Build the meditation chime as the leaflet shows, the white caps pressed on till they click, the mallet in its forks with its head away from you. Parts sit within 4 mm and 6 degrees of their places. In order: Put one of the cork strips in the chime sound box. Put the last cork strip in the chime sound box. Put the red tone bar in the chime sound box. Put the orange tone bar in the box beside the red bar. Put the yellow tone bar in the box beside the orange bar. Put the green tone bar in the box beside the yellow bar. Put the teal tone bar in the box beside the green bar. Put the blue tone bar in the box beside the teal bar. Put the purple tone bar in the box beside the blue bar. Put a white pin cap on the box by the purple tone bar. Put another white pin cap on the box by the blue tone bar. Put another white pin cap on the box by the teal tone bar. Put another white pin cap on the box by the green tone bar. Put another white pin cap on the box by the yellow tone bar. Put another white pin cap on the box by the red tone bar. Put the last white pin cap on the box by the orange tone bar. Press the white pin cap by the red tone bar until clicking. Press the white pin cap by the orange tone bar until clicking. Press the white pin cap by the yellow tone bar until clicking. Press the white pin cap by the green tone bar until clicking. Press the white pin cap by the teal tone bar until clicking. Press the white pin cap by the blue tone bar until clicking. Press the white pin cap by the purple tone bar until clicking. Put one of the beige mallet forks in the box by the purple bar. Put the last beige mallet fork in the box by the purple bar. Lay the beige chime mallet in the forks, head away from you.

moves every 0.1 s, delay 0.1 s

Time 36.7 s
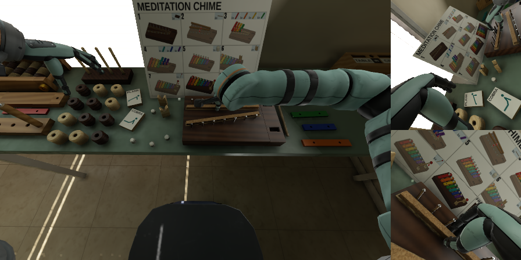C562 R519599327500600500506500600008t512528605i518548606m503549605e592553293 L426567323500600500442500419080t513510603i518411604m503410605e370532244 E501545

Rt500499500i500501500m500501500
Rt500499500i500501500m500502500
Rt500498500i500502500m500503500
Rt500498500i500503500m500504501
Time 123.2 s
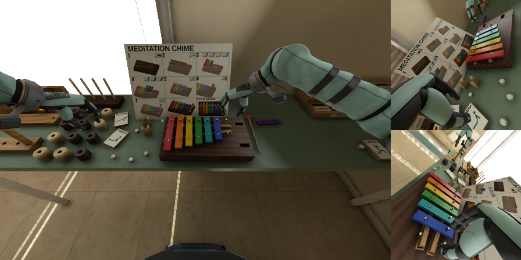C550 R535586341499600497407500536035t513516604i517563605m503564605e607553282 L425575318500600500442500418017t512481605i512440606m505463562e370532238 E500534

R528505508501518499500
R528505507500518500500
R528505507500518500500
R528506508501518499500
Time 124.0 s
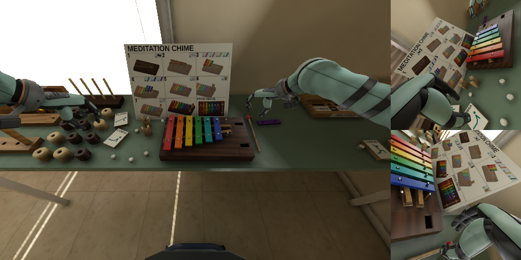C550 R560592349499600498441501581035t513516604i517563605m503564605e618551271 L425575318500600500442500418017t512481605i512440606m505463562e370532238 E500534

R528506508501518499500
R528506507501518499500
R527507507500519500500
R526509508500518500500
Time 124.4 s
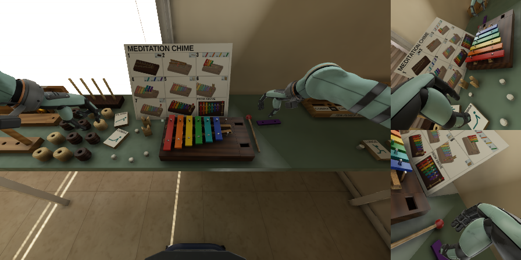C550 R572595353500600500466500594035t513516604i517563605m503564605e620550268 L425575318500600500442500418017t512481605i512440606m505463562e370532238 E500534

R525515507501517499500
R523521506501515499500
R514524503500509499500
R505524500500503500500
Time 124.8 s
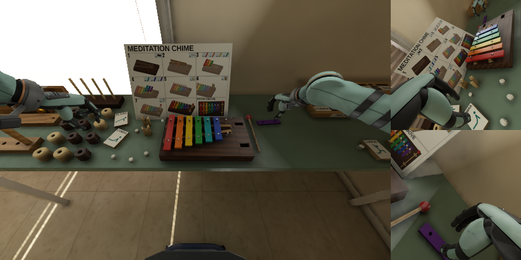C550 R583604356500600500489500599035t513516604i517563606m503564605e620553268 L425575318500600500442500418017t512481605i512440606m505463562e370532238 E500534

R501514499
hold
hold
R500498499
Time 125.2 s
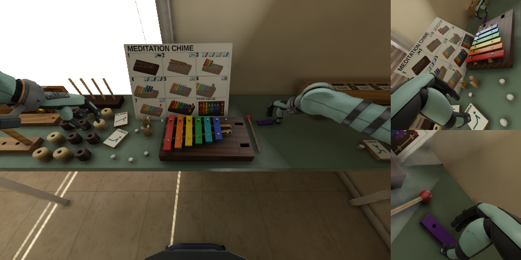C550 R583609356500600500491500600035t513516604i517563606m503564605e620555267 L425575318500600500442500418017t512481605i512440606m505463562e370531238 E500534

hold
hold
R499498499
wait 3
R500506501
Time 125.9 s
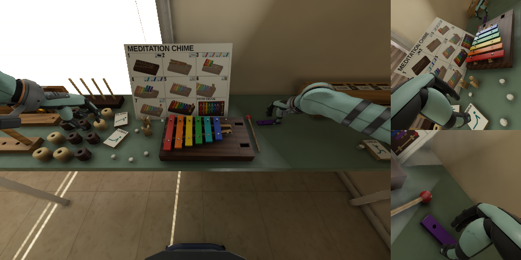C550 R583609356500600500491500600035t513516604i517563606m503564605e620555268 L425575318500600500442500418017t512481605i512440606m505463562e370532238 E500534

R499513502
R499512501500500499500
R500507499
R500503498
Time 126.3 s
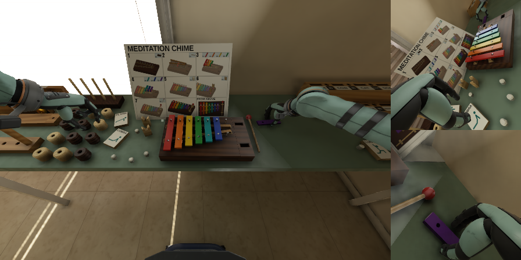C550 R583614357501600500490500600035t513516604i517563605m503564605e619558268 L425575318500600500442500418017t512481605i512440606m505463562e370531238 E500534

hold
R500501499500500500500
Ri501499500
Rt500503500i501497500m500497500
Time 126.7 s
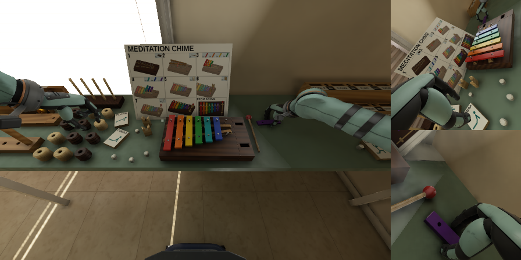C550 R583614357500600500491500600036t513515604i517564605m503563605e619558269 L425575318500600500442500418017t512481605i512440606m505463562e370532239 E500534

Rt500505500i500495500m500495500
hold
Rt500505500i500494500m500495500
Rt500504500i500494500m500495500
Rt500504500i500493500m500495500
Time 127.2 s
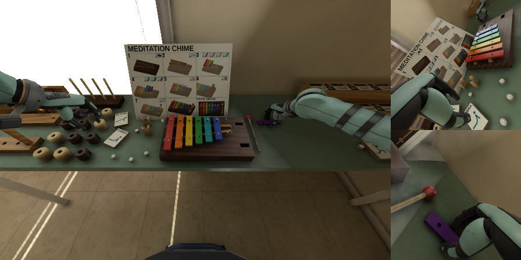C550 R583614357500600501491500600027t513520605i518561606m503558605e619558269 L425575318500600500442500418017t512481605i512440606m505463562e370532239 E500534

Rt500504500i500493499m500495500
Rt500499500i500492499m500500499
R501502498t500499500i500492500
Rt500501500i500499500m500498500
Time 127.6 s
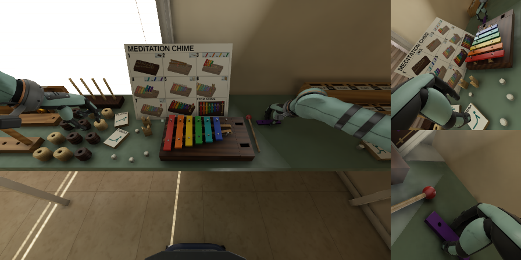C550 R583614357500600500491500600021t513521605i518555606m503555605e619558269 L425575318500600500442500418017t512481605i512440606m505463562e370532238 E500534

Rt500507499i500497499m500497500
Rt501512497i500495497m500496499
Rt501513497i500494498m500496499
Ri500494498m500496499
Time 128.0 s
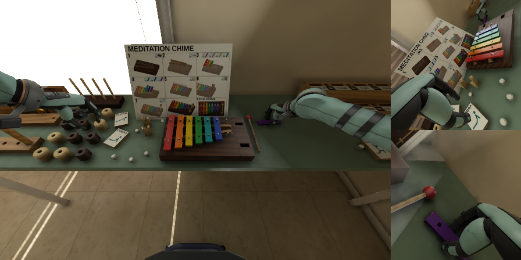C550 R583614357500600500491500600020t513521605i518554605m503554605e619558269 L425575318500600500442500418017t512481605i512440606m505463562e370532239 E500534

hold
hold
R500487499
R500473499500499500500
R496467497501494500500e501484500
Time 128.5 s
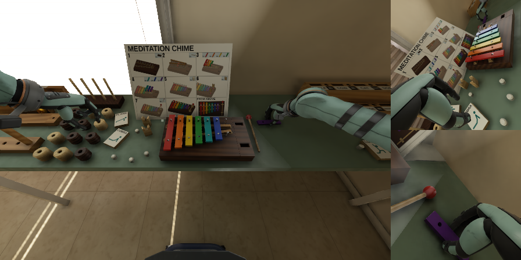C550 R583611357501600500490500600020t513522605i518554605m503554605e620556268 L425575318500600500442500418017t512481605i512440606m505463562e370532238 E500534

R490468495501489500500
R486474494500485500500
R483482493500483500500
R481487493500483501500
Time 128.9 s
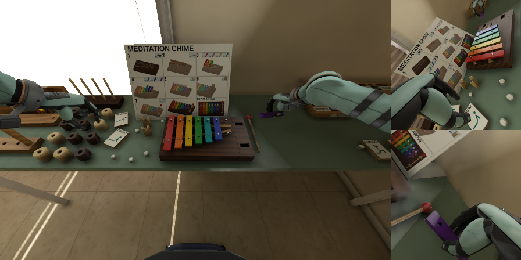C550 R578599355501600501472500596020t513522605i518554605m503554606e620551268 L425575318500600500442500418017t512481605i512440606m505463562e370532238 E500534

R480489492500482501500
R479490491499482500500
R479492491500483500500
R478493491500483500500m500495498
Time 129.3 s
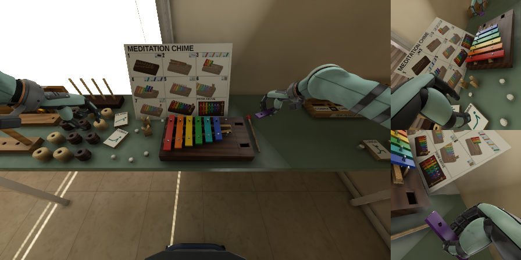C550 R569595352501600500447500585020t513522605i518554605m503554606e619551269 L425575318500600500442500418017t512481605i512440606m505463562e370532238 E500534

R478494491500482500500
R478494491500482500500
R478493491499483501500
R478494492499483501500
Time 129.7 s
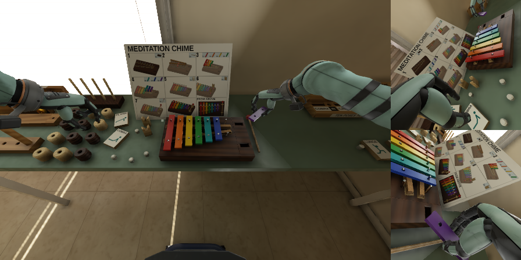C550 R559593348501600501426500568020t513522605i518554605m503554605e616553273 L425575318500600500442500418017t512481605i512440606m505463562e370532238 E500534

R478494492500482500500
R479494491500482500500
R479494491500483500500
R478494491500483500500
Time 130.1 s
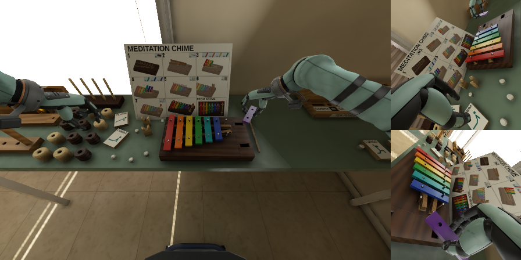C550 R549591345500600500411500545020t513522605i518554605m503554605e612554277 L425575318500600500442500418017t512481605i512440606m505463562e370532238 E500534

R478494491500482500500
R478494491500482500500
R478495491500483501500
R476498490500483501500
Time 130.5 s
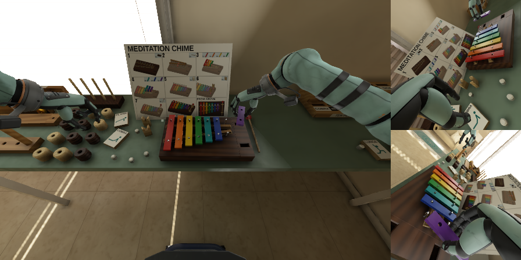C550 R539589341500600500402500519020t513522605i518554605m503554605e606556283 L425575318500600500442500418017t512481605i512440606m505463562e370532238 E500534

R477501490500485500500
R483509493500491500500
R490515495500496500500
R497511497
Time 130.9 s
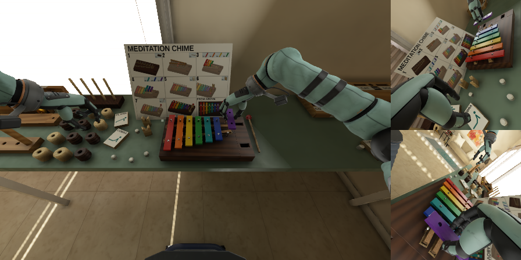C550 R531592338500600500400500501020t513522605i518554605m503554605e601559286 L425575318500600500442500418017t512481605i512440606m505463562e370532238 E500534

R500503498
hold
hold
R500499499501499500500
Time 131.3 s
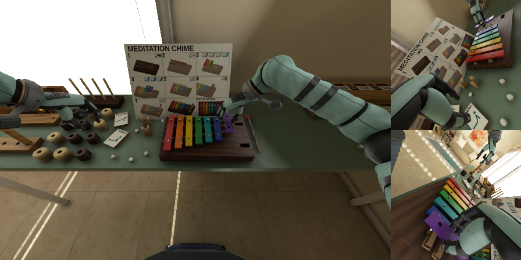C550 R530594338500600500400500500020t513522605i518554605m503554605e600560286 L425575318500600500442500418017t512481605i512440606m505463562e370531238 E500534

R501500498502497500500
R501502498503497500500
R501503499
R500503499
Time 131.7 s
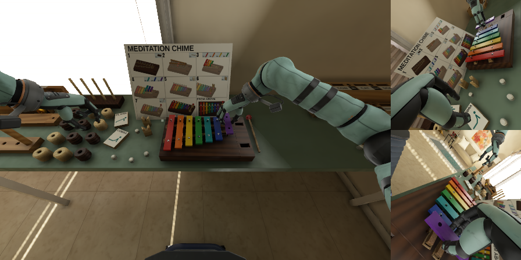C550 R530595338500600503400500497020t513522605i518554605m503554605e601561286 L425575318500600500442500418017t512481605i512440606m505463562e370531238 E500534

R500503499
R501504499
R501504499e499500501
R501504498
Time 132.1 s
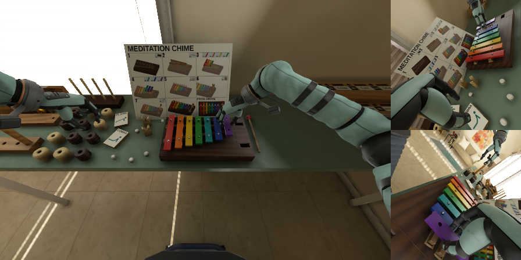C550 R530598338500600503400500497019t513522605i518554605m503554605e601561285 L425575318500600500442500418017t512481605i512440606m505463562e370531238 E500534

R501504498t500511497i499495499m501494497
R500503499
R500503499
R501503499
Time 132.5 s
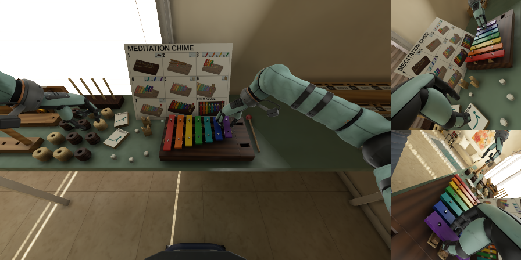C550 R530600338500600503400500497019t513522604i517554605m504554605e601562285 L425574318500600500442500418017t512481605i512440606m505463562e370531238 E500534

hold
hold
Rt500508498i500496499m500496499
R501499499500499500500t500503500i500499500m500499500
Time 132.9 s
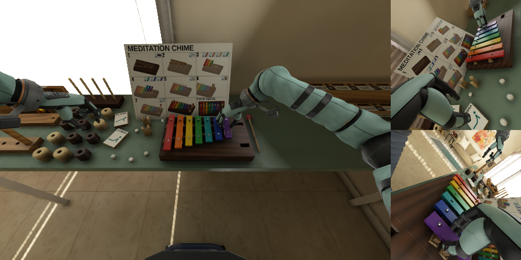C550 R530601338500600503400500497020t513522604i517554605m504554605e601563285 L425575318500600500442500418017t512481605i512440606m505463562e370531238 E500534

Rt500499500i500501500m500501500
R501499499500501500500t500499500i500501500m500501500
R502498499t500498500i500502500m500502500
Rt500498500i500503500m500503500
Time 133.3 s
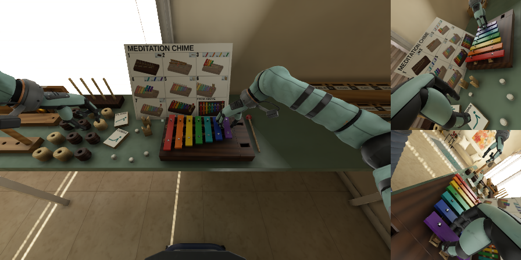C550 R530600338500600503400500497023t513520605i517556606m504556605e601563285 L425575318500600500442500418017t512481605i512440606m505463562e370531238 E500534

R502495499
R501491499t500499500
R501488499i500501500m500501500
R501486499t500501500m500501500
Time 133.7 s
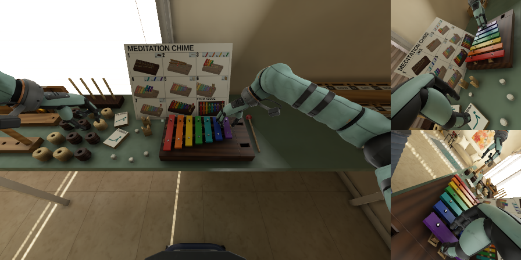C550 R531598338500600503400500497027t513519605i517558606m504558605e601561285 L425574318500600500442500418017t512481605i512440606m505463562e370531238 E500534

R500485498m500501500
R500484498
R501485499
R501488499
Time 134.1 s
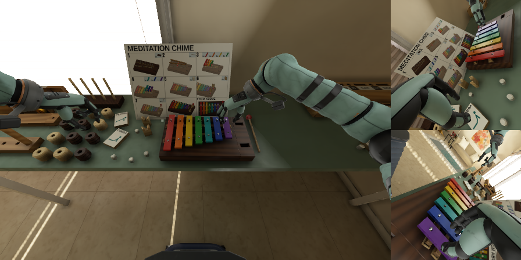C550 R531591338500600503400500497027t513519605i517559606m504558605e602558286 L425575318500600500442500418017t512481605i512440606m505463562e370531238 E500534

R500492499
hold
hold
R501499499
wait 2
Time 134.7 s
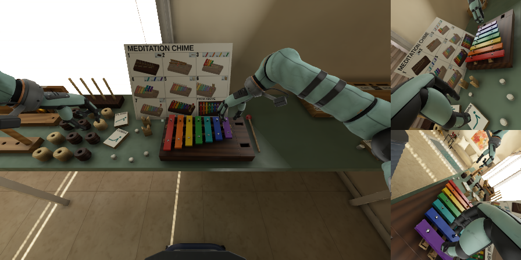C550 R531590338500600503400500497027t513519605i517559606m504559605e601557286 L425575318500600500442500418017t512481605i512440606m505463562e370531238 E500534

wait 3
Rt500499500i500502500
Rt500493501i500509501m500494497
Rt500482501i498520501m500482482
Rt500475499i496525499m501478466
Rt500476498i496521497m502485465
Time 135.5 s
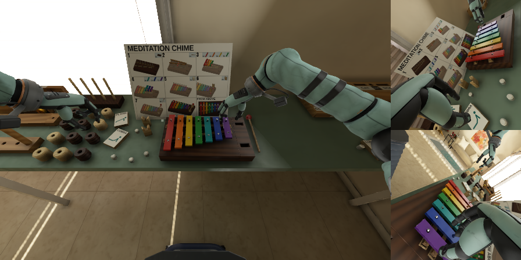C550 R531590338500600503400500497042t513505606i516577607m504541588e601557286 L425575318500600500442500418017t512481605i512440606m505463562e370531238 E500534

hold
Rm500500489
Rm500500495
hold
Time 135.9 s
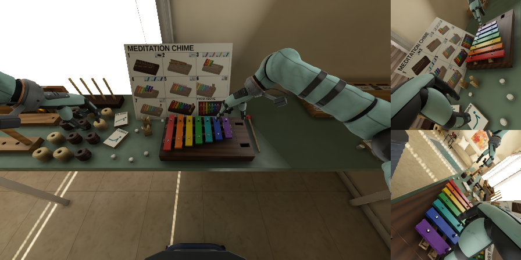C550 R531590338500600503400500497059t513490603i513587605m505536564e601557286 L425575318500600500442500418017t512481605i512440606m505463562e370531238 E500534

Rm500500499
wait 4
R509488498500501500500t500510501i500494501
R518479496500504500500t500516501i500489501
R532485494500509500500t500515501i500488500
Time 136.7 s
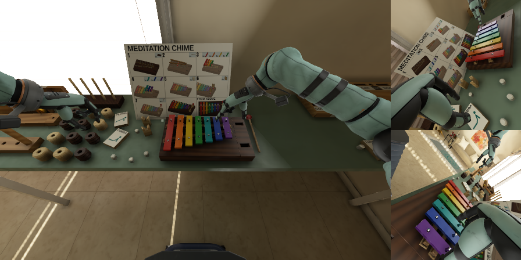C550 R533587337500600503400500499053t513494604i513583606m505536563e604554284 L425575318500600500442500418017t512481605i512440606m505463562e370531238 E500534

R546495493500514500500t500512500
R552501493500516501500t500513500i500493499
R553503493499516501500t500513500i500489500
R552504493499516500500t500510500i500487500
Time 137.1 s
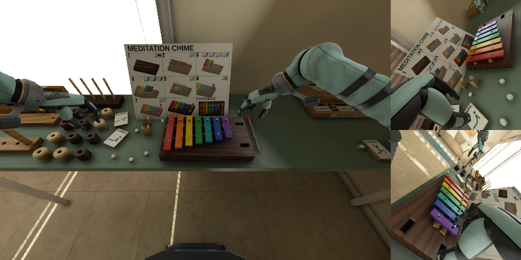C550 R553585335500600503402499520030t513511605i513572605m505536563e618552270 L425574318500600500442500418017t512481605i512440606m505463562e370531238 E500534

R551505493499516500500t500501500i500497500
R551504494499516500500t500505499i500494499m500500498
R551504493500515500500t500501500i500497500m500501500e515488471
R551504493500515500500m500500499e512484472
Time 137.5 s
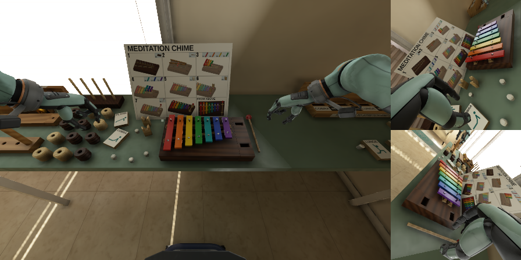C550 R576588332500600502410499543019t513518604i513562605m505536562e627547255 L425574318500600500442500418017t512481605i512440606m505463562e370532238 E500534

R551505493499516500500t500505499i500494499m500500499e509486475
R551504493500516499500t500501500i499500500m500500501
R551504493500516499500t500504499i500496499m501500500
R551504493499516500500t500498501i500502501m500500501
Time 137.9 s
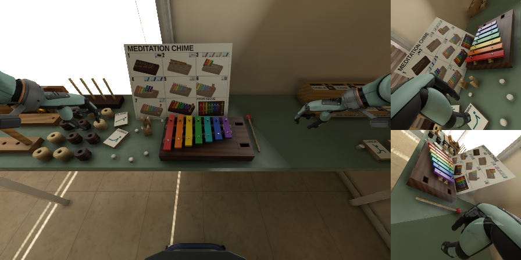C550 R599590330501600502423499564014t513521604i513559605m505537562e631541243 L425574318500600500442500418017t512481605i512440606m505463562e370532238 E500534

R551505493499516500500
R551504493500516500500
R551504493500516500500t500499500
R551504493500516499500
